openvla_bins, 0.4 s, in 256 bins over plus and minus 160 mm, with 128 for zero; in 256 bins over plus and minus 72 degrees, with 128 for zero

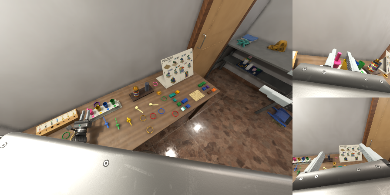R 441 -53 320, -41 -71 58, 88 -47 4, 110. L -459 109 744, -5 -88 47, 98 -14 -15, 32. Base. Head 8 55. Camera 816, 0 -57 -82

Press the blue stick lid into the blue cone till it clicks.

128 128 128 128 128 128 255 139 137 115 112 169 94 93 128 128 128 128 128
